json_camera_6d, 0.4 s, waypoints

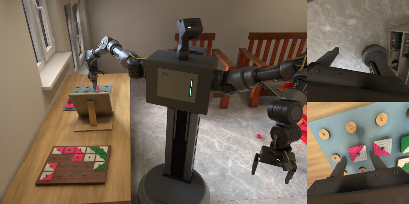R -475 -126 1958, -2 86 51, 8 51 -86, 68. L 455 288 932, -1 86 51, -93 -19 31, 110. Base. Camera 947, 1 -86 -51
{"right": {"position": [-0.475, -0.126, 1.958], "rotation": [0.996, -0.028, 0.081, 0.084, 0.510, -0.856], "gripper": 0.068}, "left": {"position": [0.455, 0.288, 0.932], "rotation": [-0.362, 0.472, -0.804, -0.932, -0.195, 0.306], "gripper": 0.110}, "base": [0.000, 0.000, 0.000]}

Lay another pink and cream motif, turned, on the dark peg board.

{"right": {"position": [-0.476, -0.110, 1.968], "rotation": [0.996, -0.028, 0.082, 0.085, 0.510, -0.856], "gripper": 0.068}, "left": {"position": [0.455, 0.288, 0.932], "rotation": [-0.362, 0.472, -0.804, -0.932, -0.195, 0.306], "gripper": 0.110}, "base": [0.000, 0.000, 0.000]}
